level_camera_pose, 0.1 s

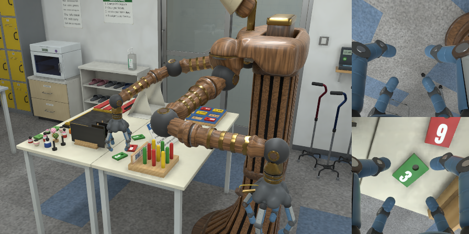R -339 915 1855, 1 100 0, 75 -1 -66, 103, tips 0 -61 179, 61 0 179, 0 61 179, -61 0 178. L 314 760 934, 0 100 0, -80 0 60, 80, tips 0 49 179, 49 0 179, 0 -50 179, -50 0 179. Base. Camera 1755, 0 37 93, 100 -1 0
R415729714501600500575499434103t500500500i500500500m500500500r500500500 L578690483500600500420500560080t500500500i500500500m500500500r500500500 B500500500

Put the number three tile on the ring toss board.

R415733713500600500575500434103t500499500r499500500 L579690483500600500420500560080t500500501
